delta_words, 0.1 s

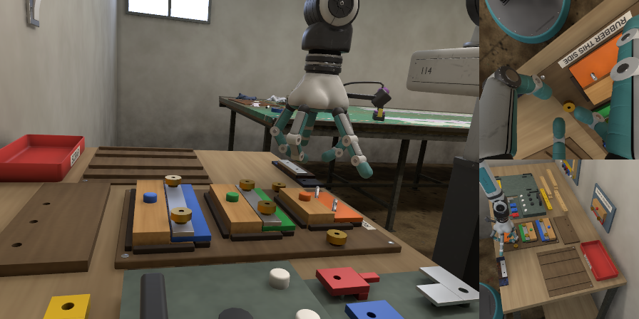R 136 134 604, 0 100 -1, -97 0 -25, 42, tips 0 -29 133, 109 -35 132, 17 23 132, -17 24 133, -112 -37 130. Base. Camera 195, 2 23 97, 100 -8 0

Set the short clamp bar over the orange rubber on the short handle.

R left 3 down 1 away 49 tipaway 0 close 1t500496500i503499497m499499499r501499500l499500499 B500500500
